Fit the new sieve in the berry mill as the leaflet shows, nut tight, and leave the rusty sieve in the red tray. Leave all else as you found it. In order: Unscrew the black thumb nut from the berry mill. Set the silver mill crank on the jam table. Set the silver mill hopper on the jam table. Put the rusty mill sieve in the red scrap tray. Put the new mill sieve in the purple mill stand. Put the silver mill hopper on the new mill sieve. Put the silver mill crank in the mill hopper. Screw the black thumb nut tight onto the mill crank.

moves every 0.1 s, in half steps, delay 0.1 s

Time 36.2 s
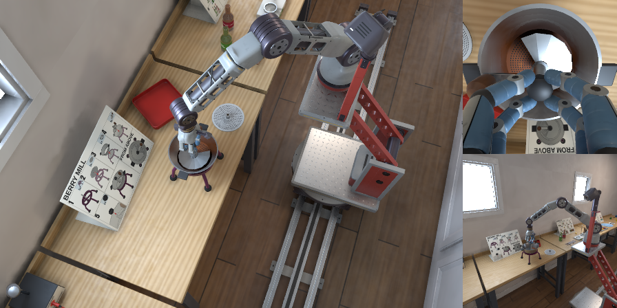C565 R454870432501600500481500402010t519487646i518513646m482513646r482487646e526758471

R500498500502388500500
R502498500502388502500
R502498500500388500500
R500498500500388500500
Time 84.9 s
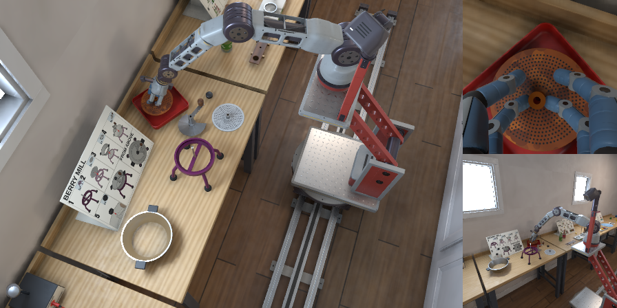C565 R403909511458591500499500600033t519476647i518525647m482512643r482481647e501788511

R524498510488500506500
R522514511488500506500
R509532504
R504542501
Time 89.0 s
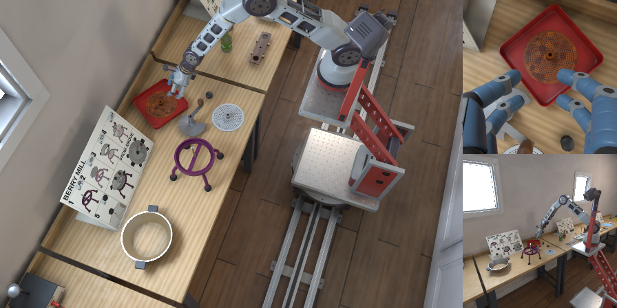C565 R432885506455589495497504600043t519470647i518529647m482530647r482471646e519754510

R571496485
R584498482504496499500
R595502480500494498500
R601508480498492498500
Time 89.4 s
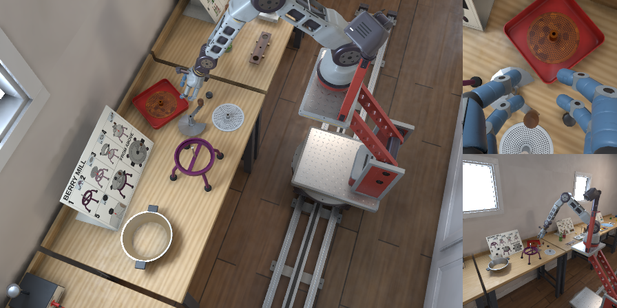C565 R447884503456590497495500600043t519470647i518529647m482529647r482471646e525747507

R603514480494492499500
R604524476496492499500
R602536476500492498500
R593554480502492498500
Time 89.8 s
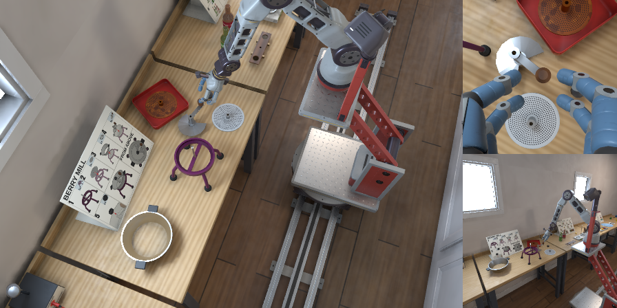C565 R467886498457590494490502599043t519470647i518529647m482529647r482471646e530742505

R577566484502494498500
R554574488
R532570493502498498500
R513556497
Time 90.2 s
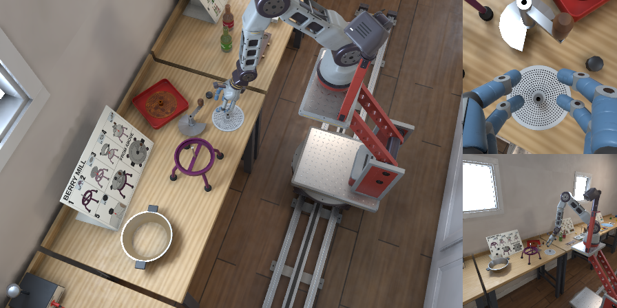C565 R483898494458590494486500599043t519470647i518529647m482529647r482471646e525748500

R504536499
R500516500
hold
R500500500
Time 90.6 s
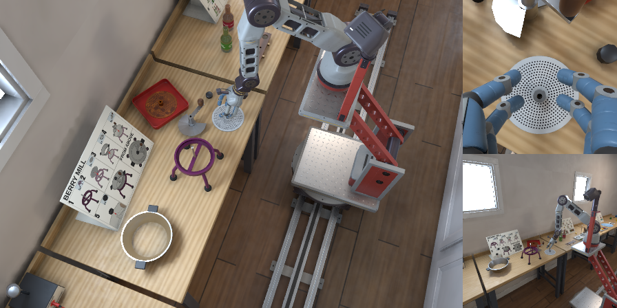C565 R485906494458591494485500599043t519470647i518529647m482529647r482471646e519755499

hold
Rt500501500i500499500
R500508500t500504500i500496500m500496500r500504500
R502520498t500505499i500493499m500493499r500507499
R502538498t500501500i500499500m500499500r500500501
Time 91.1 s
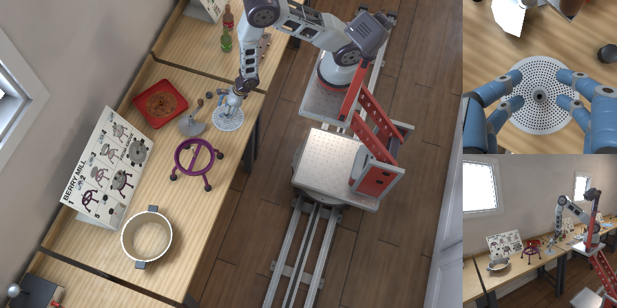C565 R485907494458591494485500599038t519473647i518527647m482528647r482473646e519755499

R502550498500498500500t500502500i500499500m500499500r500501500
R500550500t500506499i500491498m500491498r500509498
R500538500t499500500i500500501m500500501r500501500
R500522500t500499500i500501500m500500501
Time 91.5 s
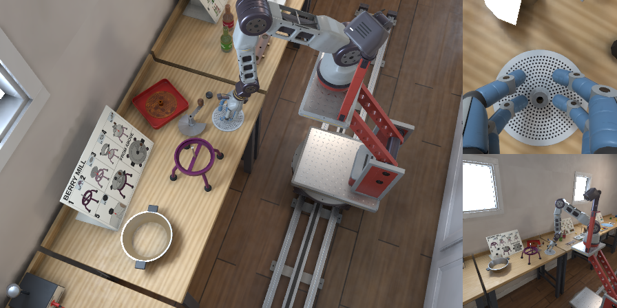C565 R485916494458591493484500599028t519478646i518521646m482522646r482478646e513764498

Ri500504501m500503501r500497501
hold
Rm500502500r500499500
hold
Rm500492502r500508502
Rm500488498r500511499
Rr500510499
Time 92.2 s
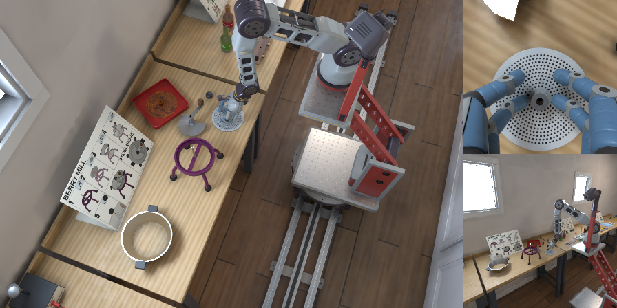C565 R485918494458591493484500599033t519475646i518524647m482523647r482477647e512766498

hold
Rm500495499r500504499
hold
Rr500503499
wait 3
R500488500
R500472498
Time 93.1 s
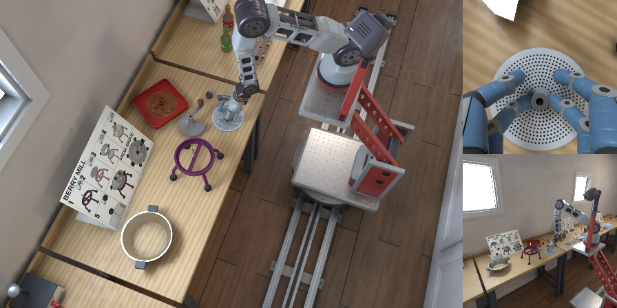C565 R485918494458591493484500599033t519475646i518524647m482516646r482482647e512766498

R499446496
R496428491500498500500
R488412479500496500500
R482406463500492500500
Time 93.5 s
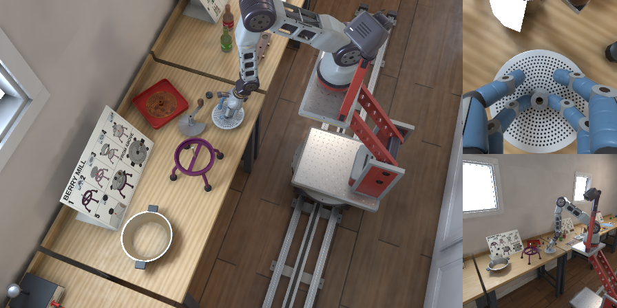C565 R485909493458591493484500599033t519475646i518524647m482516647r482482647e517757498

R473408447500490500500
R467416437500488500500
R463426428500486500500
R462430424500486500500
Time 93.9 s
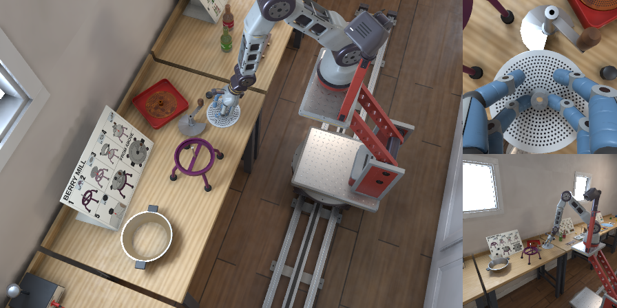C565 R479891484458590491478500598033t519475646i518524647m482516647r482482647e531743495

R459434419498486500500
R459436419498486500500
R458438421500488500500
R460438421500488500500
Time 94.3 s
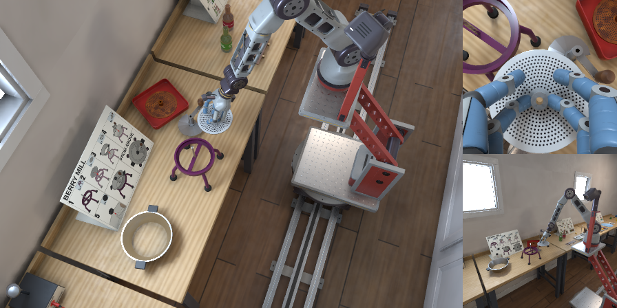C565 R471878468460591486468500595033t519475646i518524647m482516647r482482647e539737490

R461438419500488500500
R461438418498488500500
R459438417498488500500
R459442417500490500500
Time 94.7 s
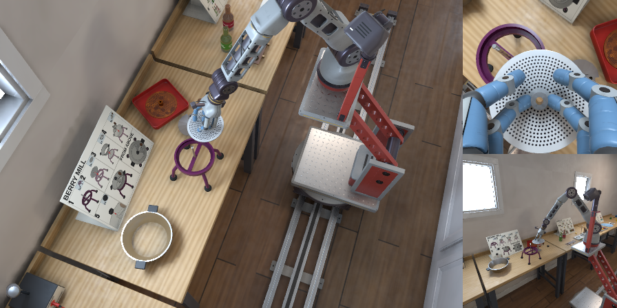C565 R463866452461591483461500592033t519475646i518524647m482516647r482482647e543735486

R461456419500490500500
R463476426500492500500
R471510444498494500500
R480536461
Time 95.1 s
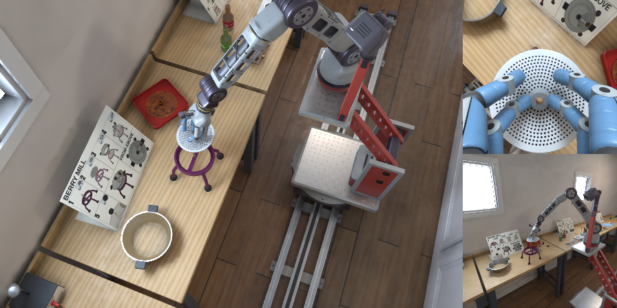C565 R454857437463591481455500589033t519475646i518524647m482516647r482482647e542738481

R490546481500498502500
R496536491
R500520498
hold
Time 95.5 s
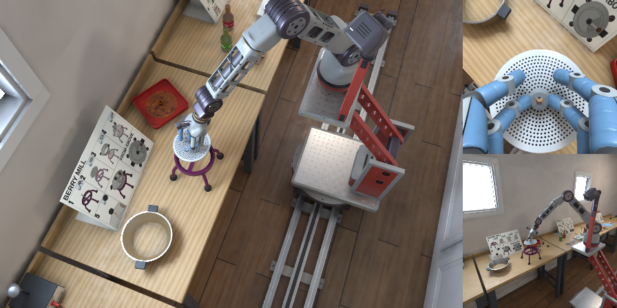C565 R451864431462590480453500588033t519475646i518524647m482516647r482482647e537743477

hold
hold
R502500500498500502500
R503504503494500507500
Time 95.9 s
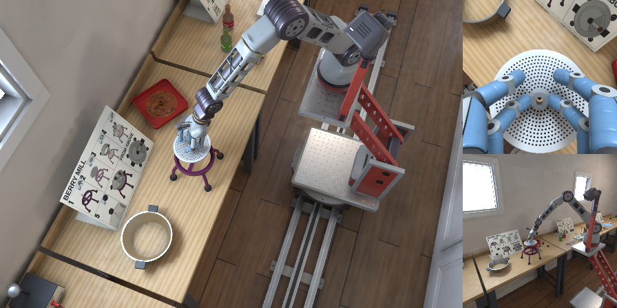C565 R451865431462590480453500588033t519475646i518524647m482516647r482482647e537744476

R503508503494500509500
R502510502
R500510500
R500510500
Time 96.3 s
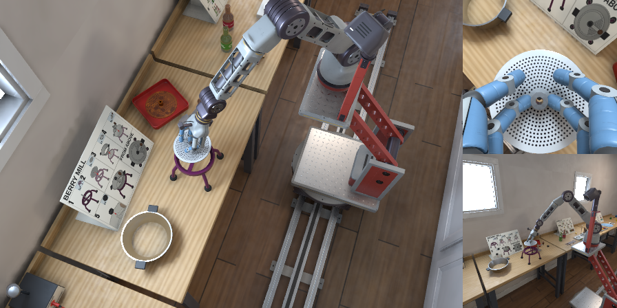C565 R452867432458588477453501588033t519475646i518524647m482516647r482482647e537743477

R500510500
R500510500
R500510500
R502510500
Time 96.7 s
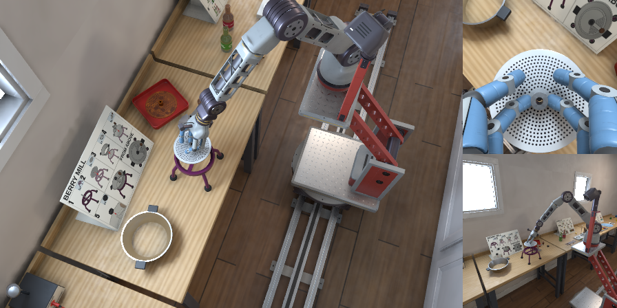C565 R452869432458588477453501588033t519475646i518524647m482516647r482482647e536745476

R502510500
R502510500
R500510500
hold
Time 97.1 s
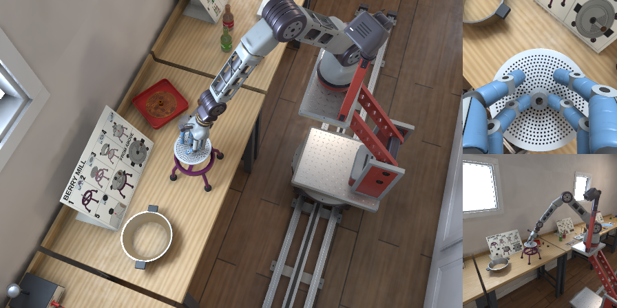C565 R452871432458588477453501588033t519475646i518524647m482516646r482482647e535746476

hold
hold
R500512500
R500528500
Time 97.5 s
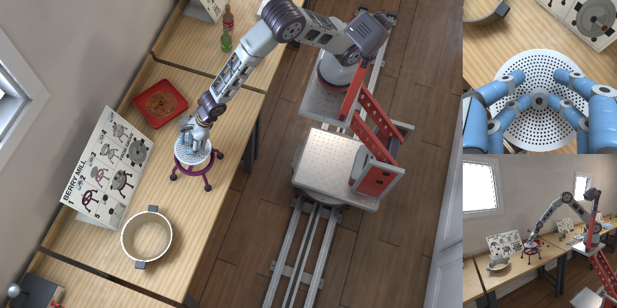C565 R452872432458588477453501588033t519475646i518524647m482516646r482482647e535746476

R500546500
R500552500
R500558500
R500558500
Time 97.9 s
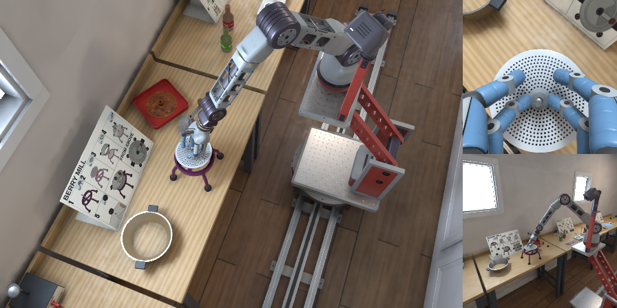C565 R452881431458588477453501588033t519475646i518524647m482516646r482482647e531750474

R500548500
R500534500
R500522500500500502500
R500516500
